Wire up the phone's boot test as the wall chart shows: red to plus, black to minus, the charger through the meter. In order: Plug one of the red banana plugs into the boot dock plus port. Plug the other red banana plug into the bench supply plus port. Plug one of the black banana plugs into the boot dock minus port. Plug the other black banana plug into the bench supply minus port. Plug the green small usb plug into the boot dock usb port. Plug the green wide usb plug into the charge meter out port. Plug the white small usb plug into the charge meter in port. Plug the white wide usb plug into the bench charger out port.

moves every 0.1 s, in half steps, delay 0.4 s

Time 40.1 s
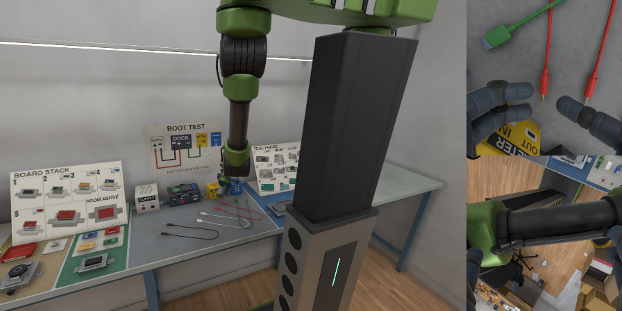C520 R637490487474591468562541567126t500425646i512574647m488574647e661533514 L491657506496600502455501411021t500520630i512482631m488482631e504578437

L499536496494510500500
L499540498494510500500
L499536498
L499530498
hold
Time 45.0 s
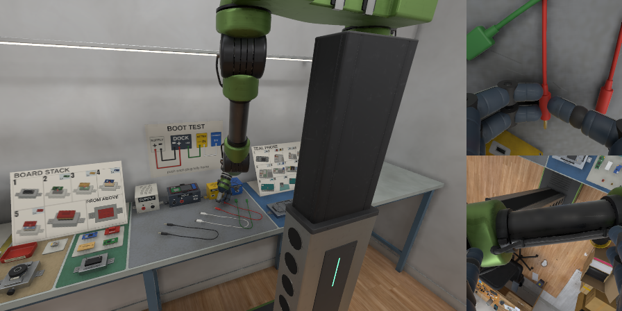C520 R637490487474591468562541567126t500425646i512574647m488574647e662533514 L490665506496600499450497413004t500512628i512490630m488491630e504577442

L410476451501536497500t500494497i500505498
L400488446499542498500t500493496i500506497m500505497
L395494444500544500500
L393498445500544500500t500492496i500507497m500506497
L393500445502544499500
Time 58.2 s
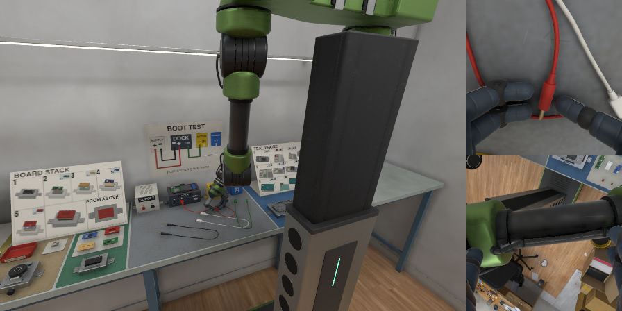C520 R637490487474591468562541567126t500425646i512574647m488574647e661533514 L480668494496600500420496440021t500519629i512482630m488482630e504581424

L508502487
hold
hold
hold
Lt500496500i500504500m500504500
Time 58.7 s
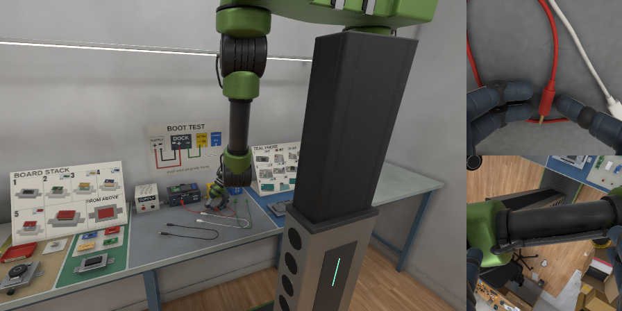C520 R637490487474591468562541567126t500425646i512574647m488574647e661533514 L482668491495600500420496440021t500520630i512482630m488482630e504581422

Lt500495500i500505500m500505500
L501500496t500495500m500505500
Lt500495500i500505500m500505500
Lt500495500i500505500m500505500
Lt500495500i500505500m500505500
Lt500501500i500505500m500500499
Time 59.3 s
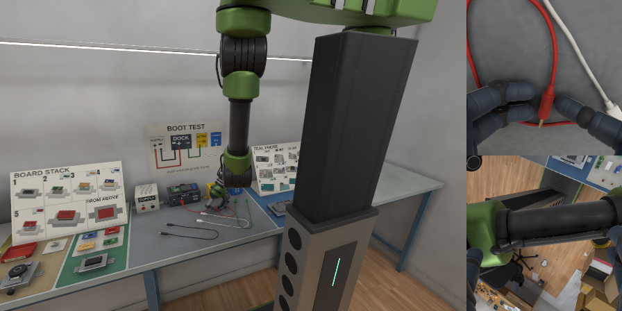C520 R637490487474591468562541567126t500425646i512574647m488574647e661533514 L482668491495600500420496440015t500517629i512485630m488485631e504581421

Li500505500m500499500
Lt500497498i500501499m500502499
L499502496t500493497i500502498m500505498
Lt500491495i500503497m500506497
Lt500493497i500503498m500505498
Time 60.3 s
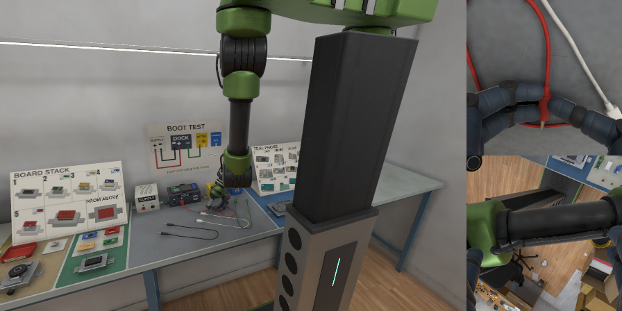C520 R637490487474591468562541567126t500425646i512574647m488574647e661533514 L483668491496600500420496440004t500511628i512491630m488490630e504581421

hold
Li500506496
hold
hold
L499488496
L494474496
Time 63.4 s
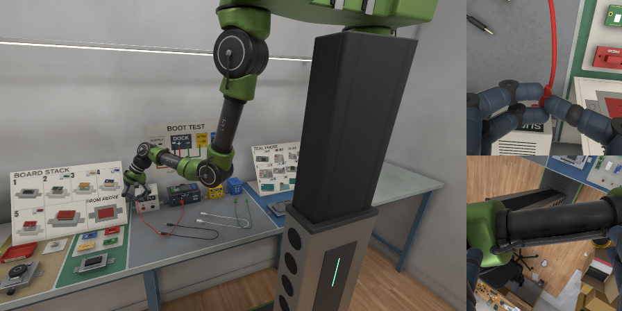C520 R637490487474591468562541567126t500425646i512574647m488574647e662533514 L391638461500600501407500464000t500509630i512491631m488498628e481578425

L536562540
L528544530503500501500
L518530521
hold
L504508505
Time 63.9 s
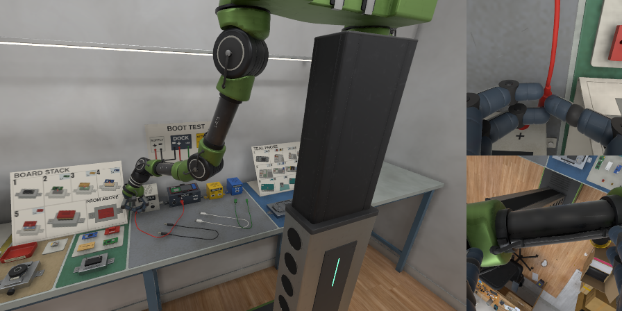C520 R637490487474591468562541567126t500425646i512574647m488574647e662533514 L391658469500600500406500467000t500509630i512491631m488499628e476575430

hold
hold
hold
hold
hold
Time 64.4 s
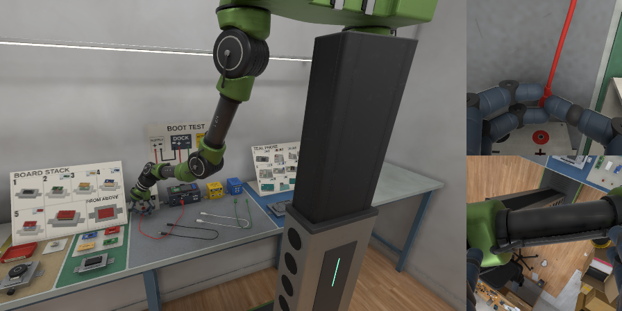C520 R637490487474591468562541567126t500425646i512574647m488574647e662533514 L394663473500600501406500467000t500509630i512491631m488499628e476575431

L502500487501504502500
L505500477501510502500
L508502463499514504500
L508506457499518504500
L509510454499518504500
L508514457501518504500
L505512466501514504500t500494497i500513491
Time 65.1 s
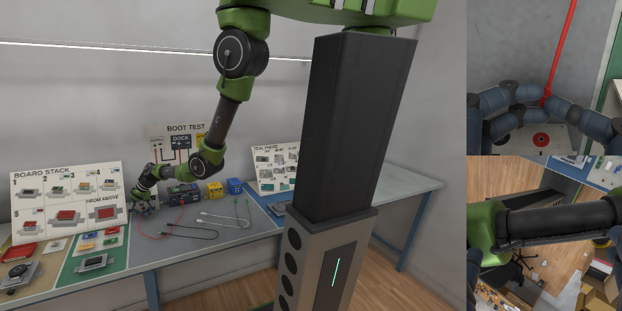C520 R637490487474591468562541567126t500425646i512574647m488574647e662533514 L394663471499600501405500470000t500509630i512491631m488499628e478576429

L504512475501510502500
L501508485
hold
hold
hold
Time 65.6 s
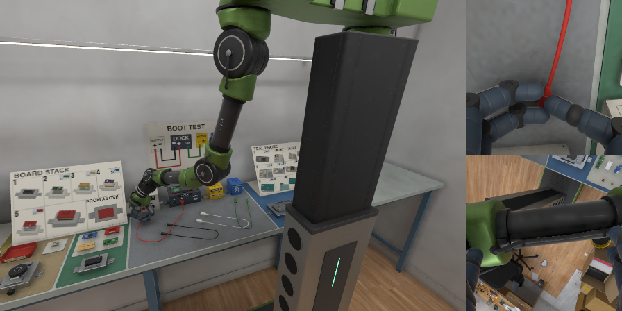C520 R637490487474591468562541567126t500425646i512574647m488574647e661533514 L396665463497600502402497481000t500509630i512491631m488499628e484578424

hold
Lt500497499i500507496
Lt500499500i500501500m500500501
Lt500502500i500498500m500498500
Lt500503500i500497500m500497500
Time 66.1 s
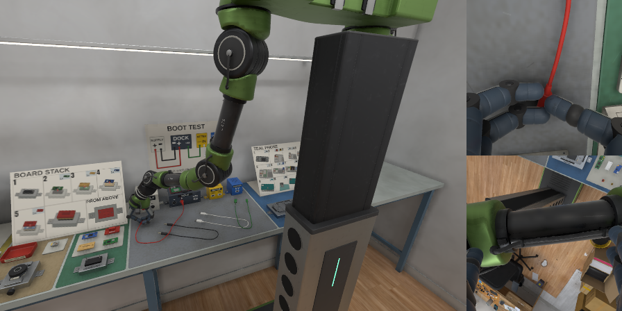C520 R637490487474591468562541567126t500425646i512574647m488574647e661533514 L396666462496600502402497482000t500509630i512491631m488499628e484579423

Lt500505500i500495500m500493500
Lt500509500i500491500m500486502
Li500493499m500487502
Lm500490502
hold
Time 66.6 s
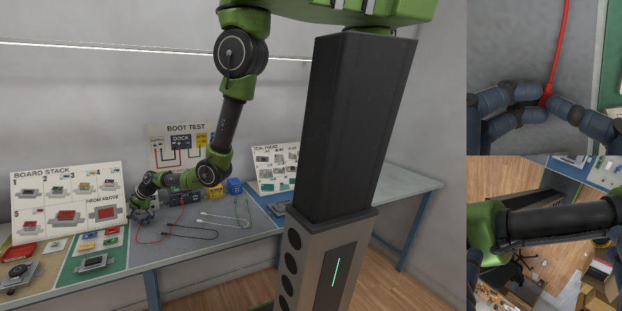C520 R637490487474591468562541567126t500425646i512574647m488574647e661533514 L396666462496600502402497482003t500512630i512488632m488496628e484579423

hold
hold
hold
L497500499500510500500
L497500499501518502500
L496500499501526502500
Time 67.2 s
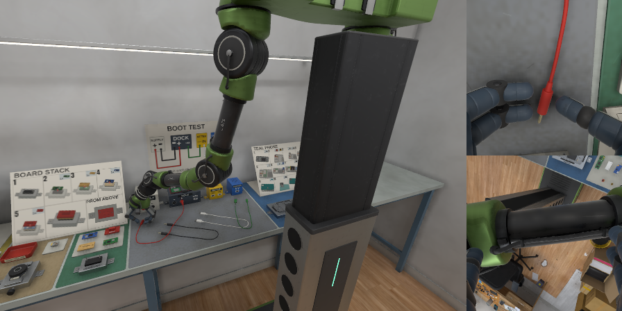C520 R637490487474591468562541567126t500425646i512574647m488574647e661533514 L396666462496600502402497482020t500519630i512481631m488482630e484579423

L497500499501526502500
L497500499500520500500
L497504499
L499508498
L499510498
L499510498
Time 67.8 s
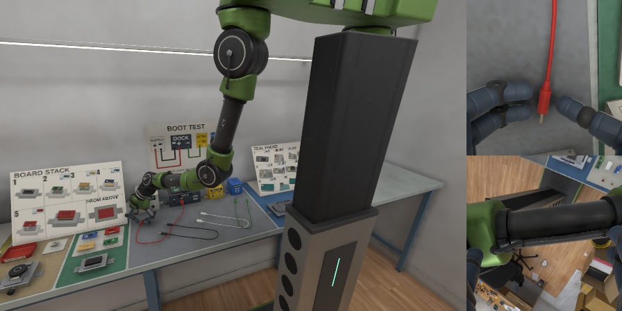C520 R637490487474591468562541567126t500425646i512574647m488574647e661533514 L395666462496600502400496496020t500519630i512481631m488482630e485579422

hold
hold
hold
hold
hold
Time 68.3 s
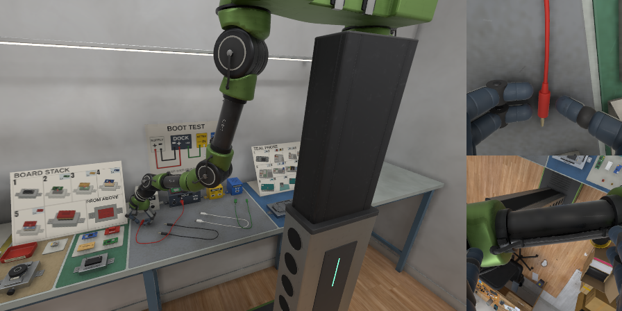C520 R637490487474591468562541567126t500425646i512574647m488574647e661533514 L395668462496600502400496498020t500519630i512481631m488482630e484579423

L502502499
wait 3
Lt500496500i500504500m500504501
Lt500495500i500505500
Lt500495500i500505500m500505500
Lt500495500i500505500m500506500
Lt500495500i500505500m500506500
Lt500495500i500505500m500505500
Lt500499500i500502500m500500499
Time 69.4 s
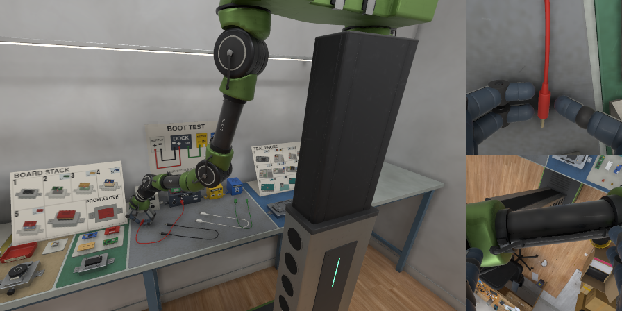C520 R637490487474591468562541567126t500425646i512574647m488574647e661533514 L395668462496600502400496498014t500516630i512485631m488485631e484579423

Lt500497498i500502499m500503498
Lt500493496i500504497m500505497
Lt500491494i500506496m500507496
hold
Li500507497m500507497
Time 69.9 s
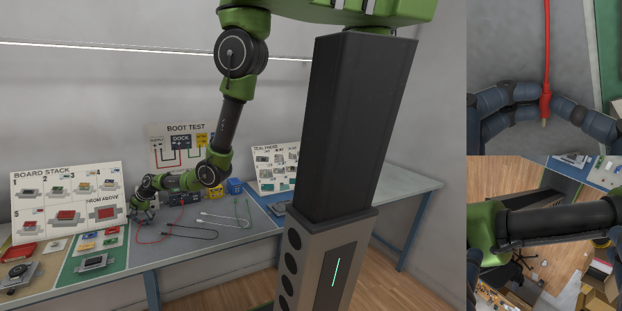C520 R637490487474591468562541567126t500425646i512574647m488574647e661533514 L395668462496600502400496498007t500513630i512489631m488489631e484579423

hold
Lt500493496
Li500507496
hold
hold
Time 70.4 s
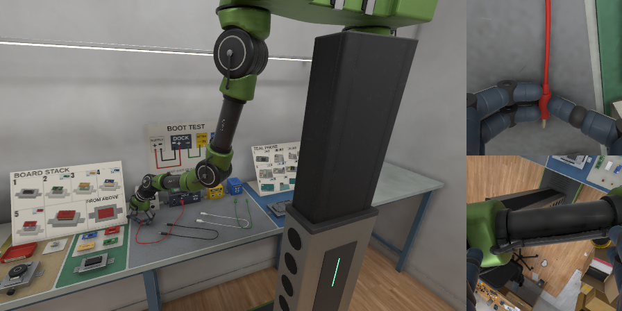C520 R637490487474591468562541567126t500425646i512574647m488574647e661533514 L395668462496600502400496498004t500511628i512490630m488491630e484579423

L499492498
L499480498
L499464498t500495498i500505497m500504497
L498452501501496502500t500497499m500505497
L500450513499482509500
L499458528496464518500t500496499
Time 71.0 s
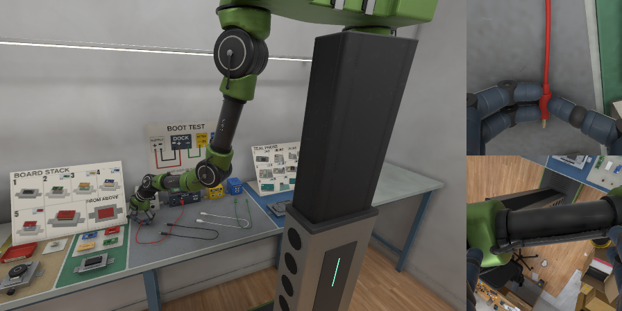C520 R637490487474591468562541567126t500425646i512574647m488574647e661533514 L395668462496600502400496498003t500510628i512490630m488491631e485579423

L498476543494452525500
L495496551493448528500t500495498m500506497
L492512543495462521500t500495497i500503499m500506496
L491520533497478514500t500494497m500507496
L492522520t500493497i500502500m500508496
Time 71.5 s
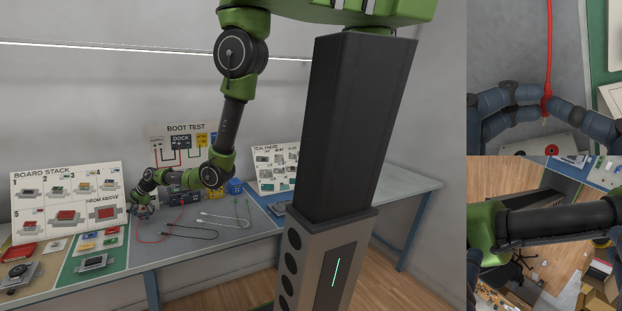C520 R637490487474591468562541567126t500425646i512574647m488574647e661533514 L395659465491600501401491487001t500510628i512492629m488491631e487579423

L493518511i500502500
Lt500493496m500509495
Lm500510494
L500502500i500501499
hold
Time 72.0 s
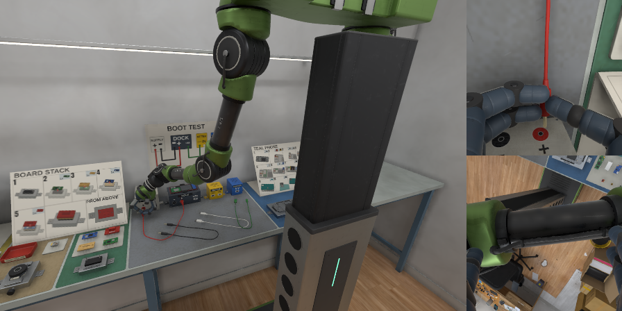C520 R637490488474591468562541567126t500425646i512574647m488574647e662533514 L394662472480598494408479468000t500509629i512496628m488491631e482577430

hold
hold
L505500496502504493500
L511502496504506488500
L520506495508510480500
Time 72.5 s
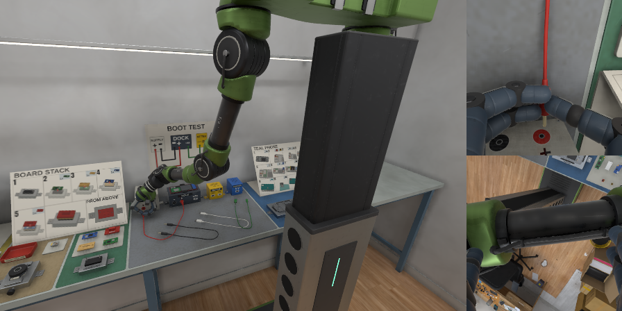C520 R637490487474591468562541567126t500425646i512574647m488574647e662533514 L393663473479598494408479468000t500509629i512497627m488491631e481577431

L525510498509512478500
L525514498509512478500
L518514498508510482500
L512510498506506487500
hold
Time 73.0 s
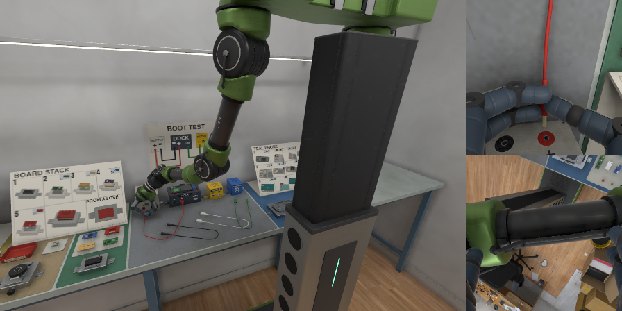C520 R637490487474591468562541567126t500425646i512574647m488574647e662533514 L396664473486599497405486471000t500509629i512497627m488491631e482577429

hold
hold
hold
hold
Lt500496498i500501500m500508496
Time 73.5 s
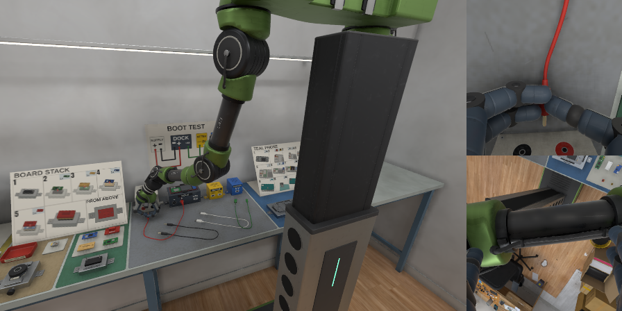C520 R637490487474591468562541567126t500425646i512574647m488574647e661533514 L399666473496600502403497475000t500509629i512497627m488491631e482577428

Lt500499499i500501500m500502499
Lt500501500i500499500m500499500
Lt500503500i500497500m500497500
Lt500504500i500495500m500495500
Lt500509501i500487502m500491500
Li500488503
Lt500506500i500490502m500495499
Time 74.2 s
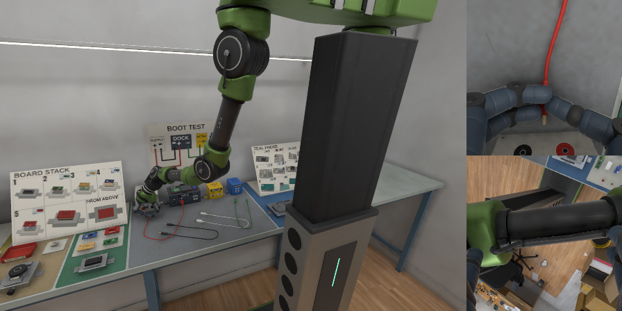C520 R637490487474591468562541567126t500425646i512574647m488574647e662533514 L399666473497600502403497475000t500509629i512497627m488491631e482577428

Lt500503500i500494502
Li500497501
hold
hold
L499504496500504500500
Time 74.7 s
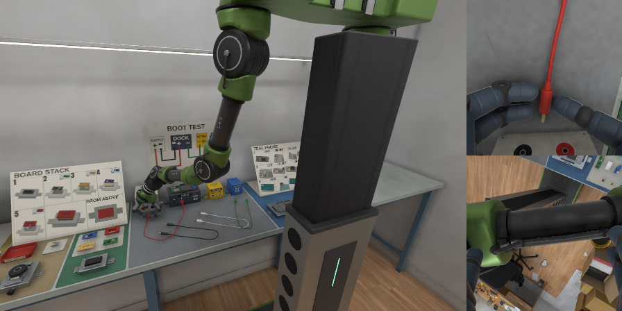C520 R637490487474591468562541567126t500425646i512574647m488574647e662533514 L399666473497600502403497475019t500519629i512483630m488482631e482577428

L497506497498506501500
L497510497498510501500
L497510497501510502500
L499510496500508500500
hold
hold
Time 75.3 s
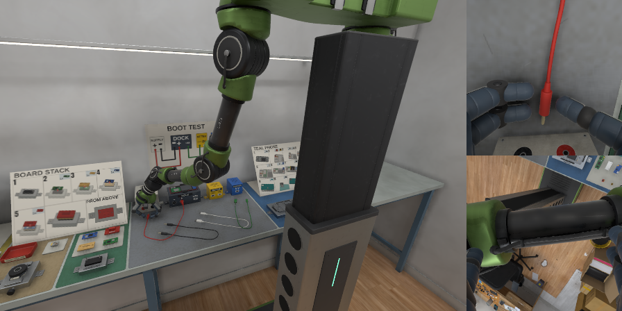C520 R637490487474591468562541567126t500425646i512574647m488574647e662533514 L399667473496600501403497478021t500519629i512482630m488481631e482577429

L499502498
hold
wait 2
Lt500496500i500505500m500505500
L498502501
Lt500496500m500505500
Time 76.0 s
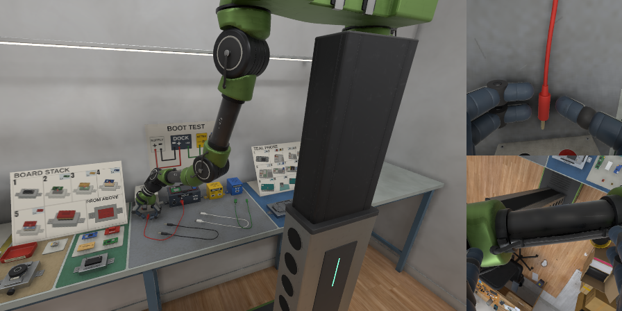C520 R637490487474591468562541567126t500425646i512574647m488574647e661533514 L399668473496600501402497481020t500519629i512482630m488481631e481577429

Lt500496500i500505500m500505500
Lt500496500i500505500m500505500
Lt500496500m500505500
Lt500498501i500505500m500505500
Lt500499499i500501499m500501499
Lt500497498i500502498m500502498
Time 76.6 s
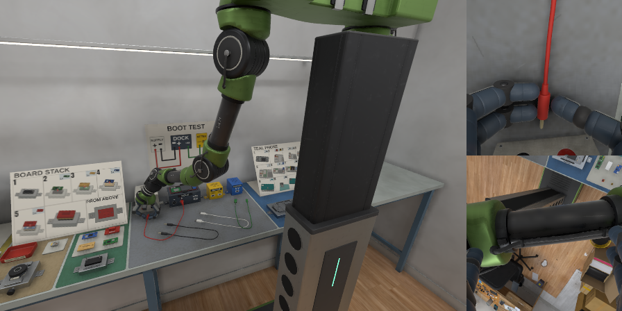C520 R637490487474591468562541567126t500425646i512574647m488574647e661533514 L398668473496600501402496481008t500514629i512489630m488488631e481577429

L501502497t500494496i500503497m500503497
Li500503498
hold
L501498497t500497499i500502499m500502499
L499492498501498502500
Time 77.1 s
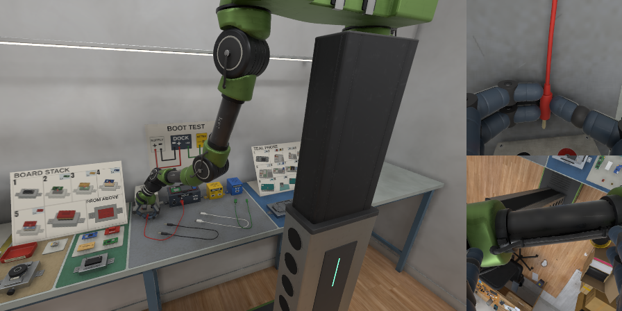C520 R637490487474591468562541567126t500425646i512574647m488574647e661533514 L398668473496600501402497481006t500513629i512490630m488490630e481577429

L497486499498494507500
L491478499496490512500
L487476500495484517500
L483476500495482521500
L480480499495482521500
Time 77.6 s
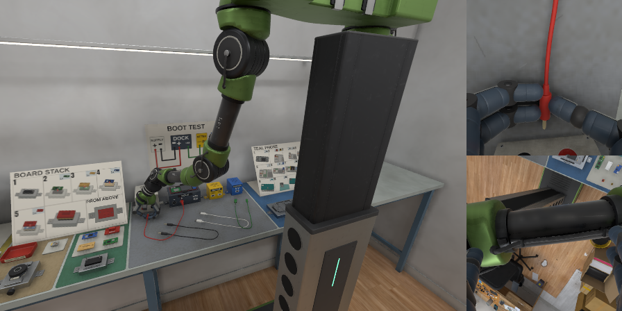C520 R637490487474591468562541567126t500425646i512574647m488574647e662533514 L398667473495600501402496481004t500512628i512490630m488491630e482577429

L480486499494484519500
L485492499497488514500i500503499
L491496499t500497499m500502499
L497498499499498503500
Li500504498m500503499
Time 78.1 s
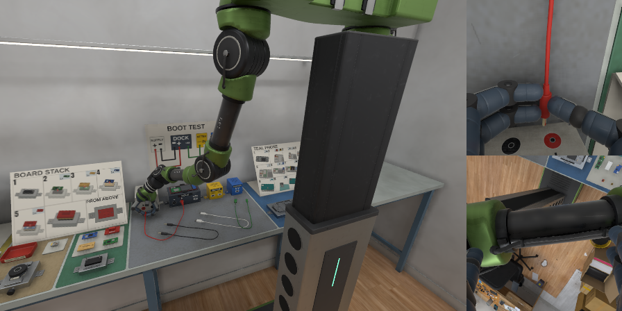C520 R637490487474591468562541567126t500425646i512574647m488574647e662533514 L395663473483598496406482470004t500512628i512490630m488490630e482577430

hold
hold
L498500501t500493496i500507496m500506497
L497498503503502501500t500489493i500511494m500510495
L496498506t500487491i500512493m500511494
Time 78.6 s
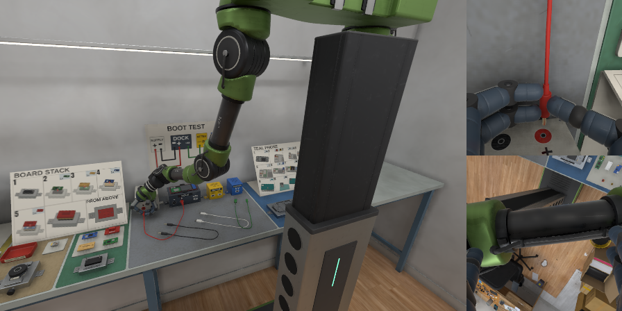C520 R637490487474591468562541567126t500425646i512574647m488574647e662533514 L394663473480598495408479468003t500511628i512490630m488491630e482577431

L496496508503502501500i500513492m500512493
L496498508503502501500i500513491
L496498508t500488493i500514491m500513492
L496500508
L494498508
